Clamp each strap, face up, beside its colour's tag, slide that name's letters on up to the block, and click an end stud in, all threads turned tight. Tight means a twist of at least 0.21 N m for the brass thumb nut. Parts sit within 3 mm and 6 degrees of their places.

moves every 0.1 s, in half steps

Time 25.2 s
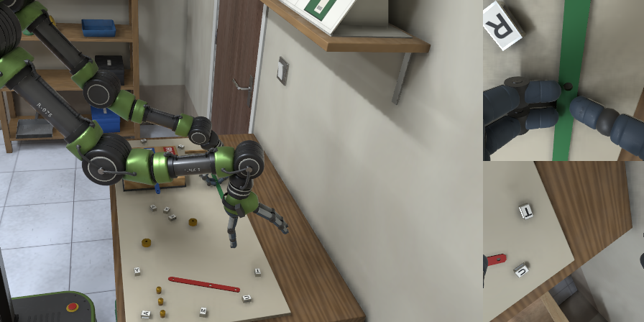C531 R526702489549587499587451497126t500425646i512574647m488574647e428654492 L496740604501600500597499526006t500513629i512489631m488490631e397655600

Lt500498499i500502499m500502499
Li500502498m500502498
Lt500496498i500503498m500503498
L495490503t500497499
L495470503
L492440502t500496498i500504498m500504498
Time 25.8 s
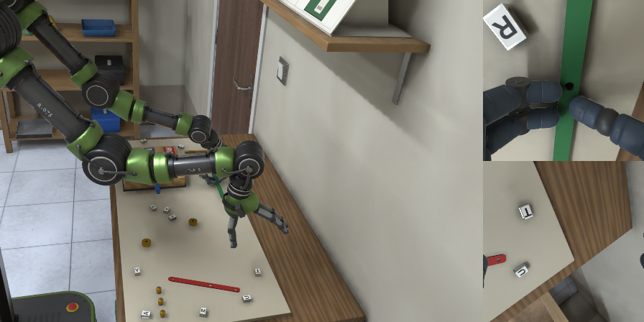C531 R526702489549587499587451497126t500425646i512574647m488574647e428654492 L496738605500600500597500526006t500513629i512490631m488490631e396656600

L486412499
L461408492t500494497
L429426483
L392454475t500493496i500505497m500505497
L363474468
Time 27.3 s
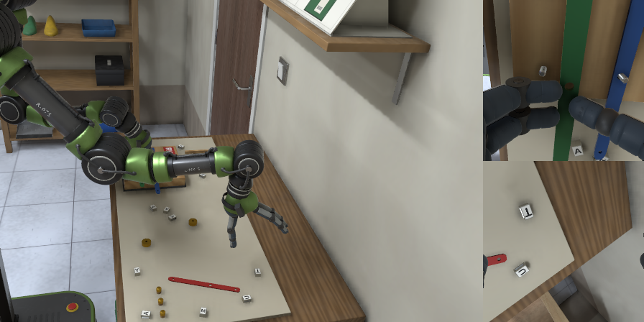C531 R526702489549587499587451497126t500425646i512574647m488574647e428654492 L428722588501600500597499526005t500513629i512490631m488490631e327677603

L487500498500500500500
L497500499
hold
hold
L484508495
L471518493
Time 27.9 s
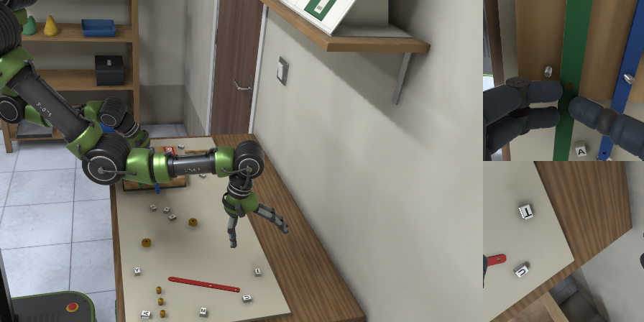C531 R526702489549587499587451497126t500425646i512574647m488574647e428654492 L427722588501600500597499526005t500513629i512490631m488490631e326677603

L470524491
L477522497
L489518497
L495516498
L497512499
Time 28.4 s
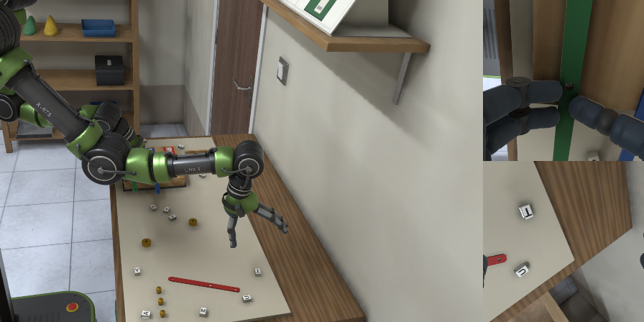C531 R526702489549587499587451497126t500425646i512574647m488574647e428654492 L423727587501600500597499526005t500513629i512490631m488490631e322677604

hold
hold
hold
L497504502
L498510501
L498514501
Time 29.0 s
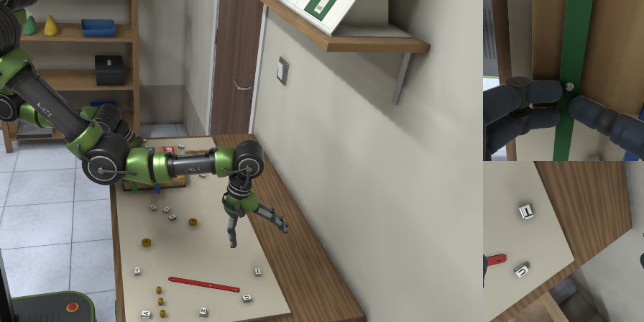C531 R526702489549587499587451497126t500425646i512574647m488574647e428654492 L423729587501600500597499526005t500513629i512490631m488490631e322677604

L498512501
hold
hold
hold
hold
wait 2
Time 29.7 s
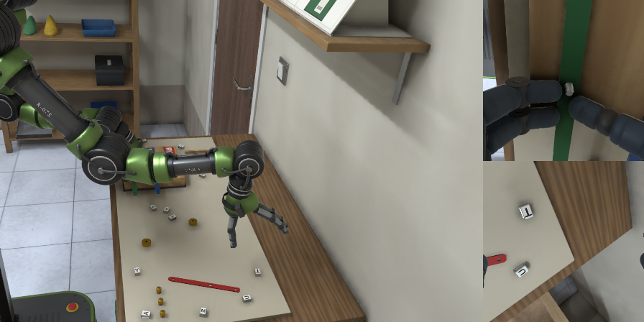C531 R526702489549587499587451497126t500425646i512574647m488574647e428654492 L423730587501600500597499526005t500513629i512490631m488490631e322677604

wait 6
R496500500500496500500t500508500i500492500m500492500 Lt500496498i500503499m500503499
R495502498499492503500t500512500i500488500m500488500 Lt500499500i500501500m500501500
R491506496500488504500t500511500i500489500m500489500 Lt500502500i500498500m500498500
R490508494501484506500t500510499i500490499m500490499 L497498502t500503500i500497500m500497500
R489512492499480507500t500511500i500489500m500489500 L496482509500496500500t500505500i500495500m500495500
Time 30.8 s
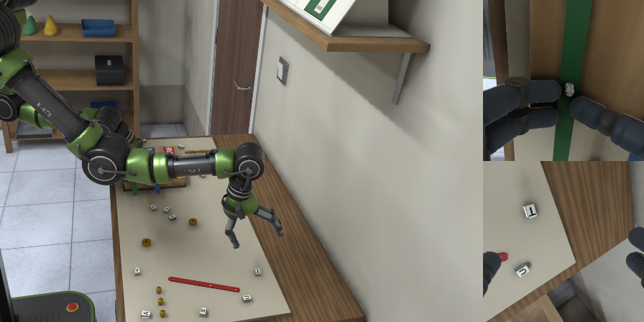C531 R525704489547588502588453503105t500438646i512560647m488560647e428653492 L423730587501600500597499526008t500514628i512489631m488489631e322677604

R487514493498476508500t500511500i500489500m500489500 L493466524500492500500t500509501i500490500m500490500
R486516492499470510500t500512500i500488500m500488500 L484456562500478500500t500507501
R483518491497466511500t500511498i500489497m500489497 L473456600497464499500
R483518489497464511500t500511493i500489492m500489492 L465458634497450499500t500501500
R481522490495462512500t500512487i500487486m500487486 L460460650499444498500
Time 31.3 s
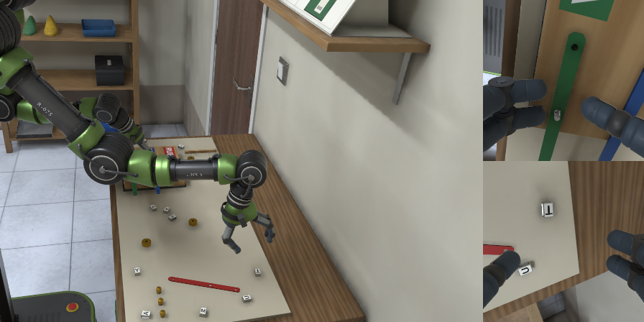C531 R523708487539591510588459523069t500456643i512542644m488542644e430652490 L420722601501600499590500543025t500522629i512479631m488479631e317676603

R480524488496460514500t500512486i500488487m500488487 L459462660500440500500
R480524488494460515500t500511490i500489491m500489491 L460462662502438499500
R480524488493460513500t500511495i500490496m500490496 L458462663500438500500
R480524488492460511500t500510498i500494499m500494499 L460462662502440499500
R480526488491458512500t500506500i500495500m500495500 L460464655502444499500
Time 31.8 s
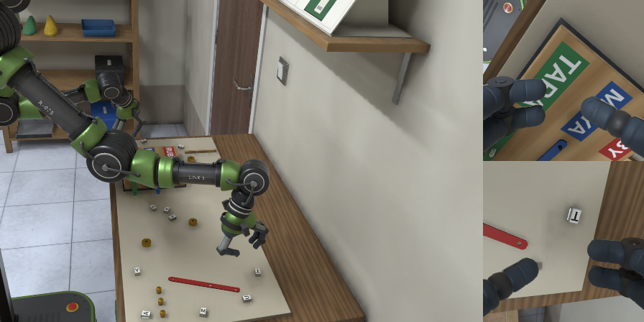C531 R519713485526595516581469549034t500474630i512525631m488525631e432650490 L412714635502600498563500578026t500522629i512479631m488479631e319676595

R481524490491458512500t500501500i500499500m500499500 L464468641502448499500
R481524490491458512500t500506497i500495498m500495498 L470474611502458499500
R479524491490458510500t500502500i500498500m500498500 L479482578503470501500
R480524488489458509500t500507497i500495498m500495498 L488490544503484501500
R478526489489458509500t500499501i500501501m500501501
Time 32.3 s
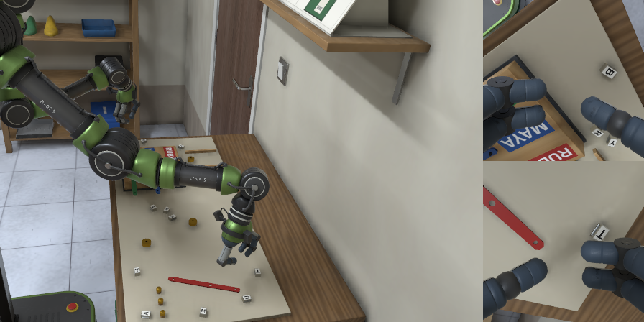C531 R514719482513598516564479574024t500480628i512521630m488521630e432649491 L406710656503600499539500592026t500522629i512479631m488479631e327677596

R480524488488460507500t500498501i500500501m500500501 L497498506
R479526491486460508500
R479526491485460506500 L498498501500500500500
R479524491487460505500
R481522490489462504500
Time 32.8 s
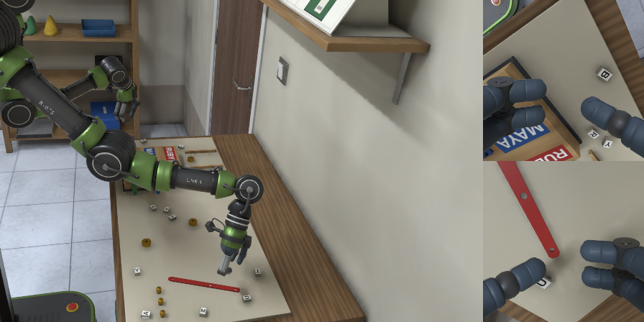C531 R510725480504600509540490591026t500478629i512521631m488521631e430652493 L406709657503600500538499592026t500522629i512479631m488479631e328677596

R482520492489466504500
R484516493490470503500
R488514495491474500500
R488512495493480499500
R491508496493484499500
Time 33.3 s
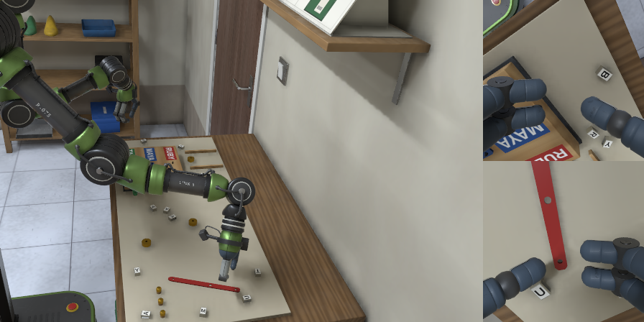C531 R508729478501600503519497598026t500478629i512521631m488521631e426656494 L406709657503600500538499592026t500522629i512479631m488479631e328677596

R492506498496488500500
R493504499497490502500
R495502498
hold
hold
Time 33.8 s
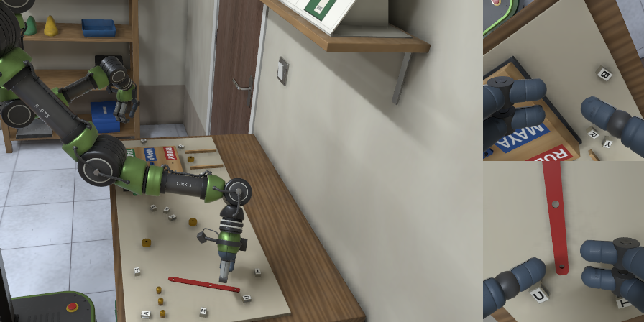C531 R507730478499600500512500599026t500478629i512521631m488521631e424657495 L406709657503600500538499592026t500522629i512479631m488479631e328677596

hold
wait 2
R497514499
R496530500
R495544498499502498500
R496548500
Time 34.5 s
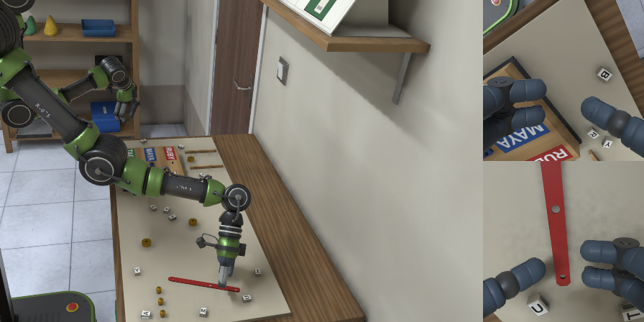C531 R506735478500600500513500599026t500478629i512521631m488521631e425656495 L406709657503600500538499592026t500522629i512479631m488479631e328677596

R496542500
R496532500
hold
R497506499
hold
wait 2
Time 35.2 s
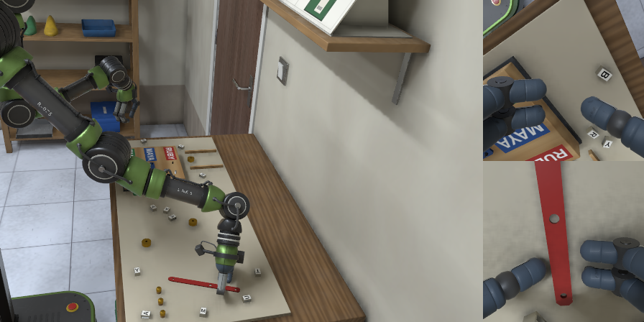C531 R506741478500600500513500599026t500478629i512521631m488521631e427654495 L406709657503600500538499592026t500522629i512479631m488479631e328677596

Rt500504501i500495500m500495500
hold
Rt500504501i500495500m500495500
Rt500505500i500495500m500495500
Rt500505500i500495500m500495500
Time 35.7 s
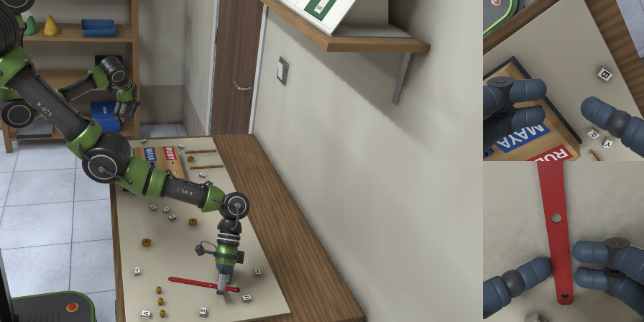C531 R506740477500600500513500599015t500483630i512514631m488514631e427654495 L406709657503600500538499592026t500522629i512479631m488479631e328677596

Rt500505500i500495500m500495500
Rt500505500i500495500m500495500
Rt500505500i500495500m500495500
Rt500501500i500498500m500495500
Rt500502498i500498498m500498498
Rt500505497i500496497m500496497
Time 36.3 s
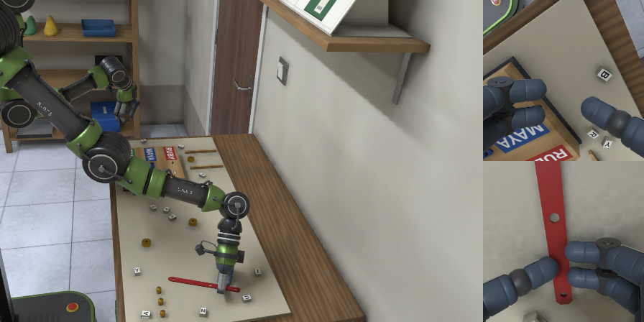C531 R506740478500600500513500599006t500487629i512510631m488510631e427654495 L406709657503600500538499592026t500522629i512479631m488479631e328677596

Rt500508495i500495496m500495496
R495490503500498500500
R493472508500494500500i500494497
R488448527500486500500m500494497
R476432552502472499500
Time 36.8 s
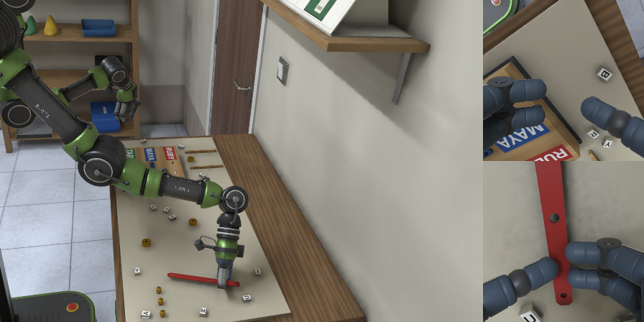C531 R505736480500600500508500600006t500487629i512510631m488510631e424657495 L406709657503600500538499592026t500522629i512479631m488479631e328677596

R461428586500458500500
R448430612500446500500
R441440633500438500500
R436456643500432500500
R434474649500430500500
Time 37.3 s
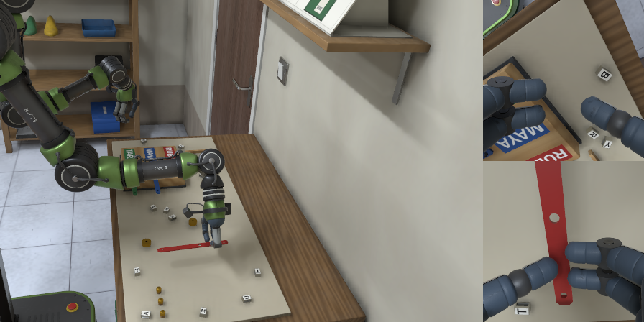C531 R494723505501600500467501594006t500487629i512510631m488510631e406668502 L406709657503600500538499592026t500522629i512479631m488479631e328677596

R433486652500432500500
R431492653501434502500
R432496654501434502500
R431500653501434502500
R433500652502434499500
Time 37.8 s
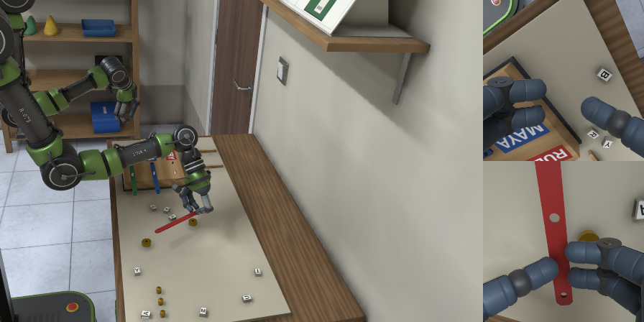C531 R480722538500600499426501568006t500487629i512510631m488510631e392673508 L406709657503600500538499592026t500522629i512479631m488479631e328677596

R433500652502434499500
R433500652503434501500
R433500652503434501500
R433498652503434501500
R433498652502434499500
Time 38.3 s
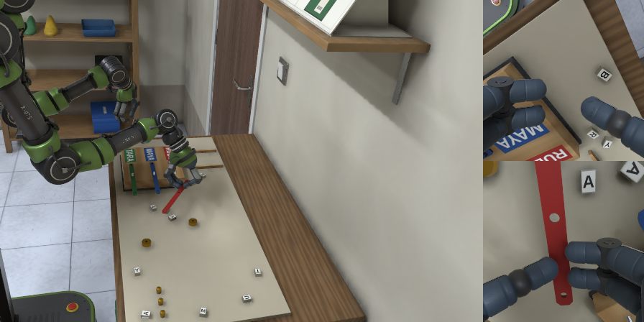C531 R467722571501600500403501525006t500487629i512510631m488510631e387673515 L406709658503600500538499592026t500522629i512479631m488479631e328677596

R433498652500434500500
R438498647501436502500
R441498636501440502500
R450498612503450501500
R462498583503462501500
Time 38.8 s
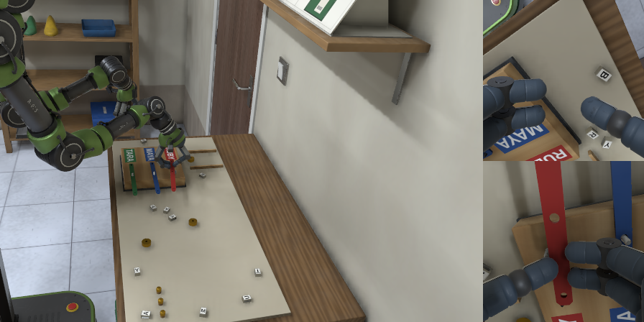C531 R455722600500600499402500482006t500487629i512510631m488510631e387670525 L406709658503600499538499592026t500522629i512479631m488479631e328677596

R476498552503478501500
hold
R497498506502496499500
hold
hold
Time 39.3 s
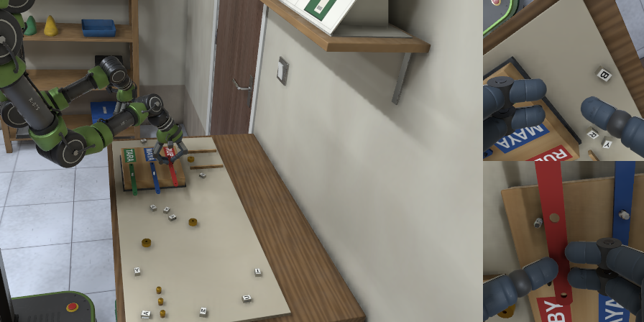C531 R453722605500600500403500474006t500487629i512510631m488510631e387669528 L406709658503600499538499592026t500522629i512479631m488479631e328677596

hold
hold
hold
R499500494
R501500493
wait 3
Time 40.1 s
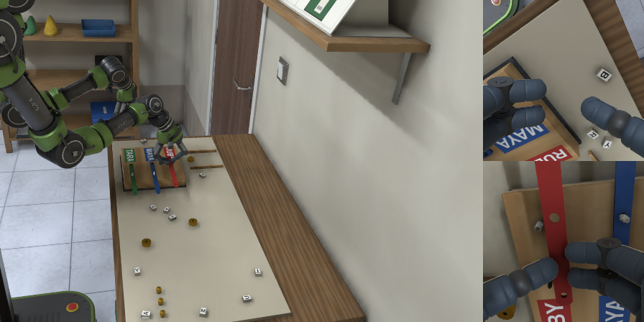C531 R453722604500600500403500474006t500487629i512510631m488510631e387669528 L406709658503600499538499592026t500522629i512479631m488479631e328677596

R508504510
R513510520
R517514523
R515516519
R509516511
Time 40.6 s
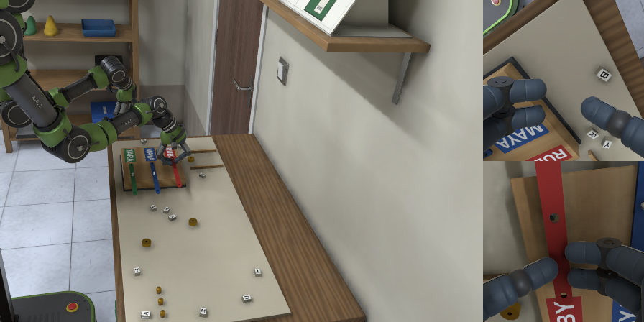C531 R456725608500600500403500474006t500487629i512510631m488510631e390667531 L406709658503600499538499592026t500522629i512479631m488479631e328677596

R505514504
R500512500
R499510498
R499506498
hold
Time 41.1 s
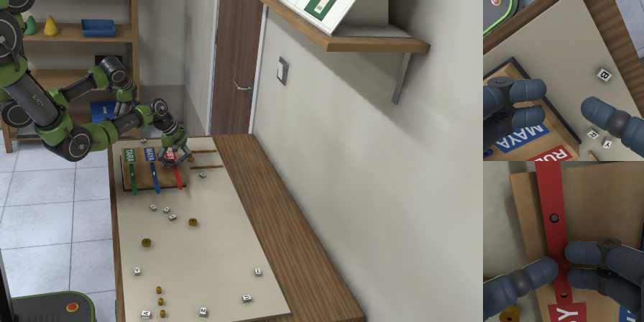C531 R456727609500600500403500474006t500487629i512510631m488510631e390666532 L406709658503600499538499592026t500522629i512479631m488479631e328677596

hold
hold
R498504497
R498510497
R498514497
R499512498
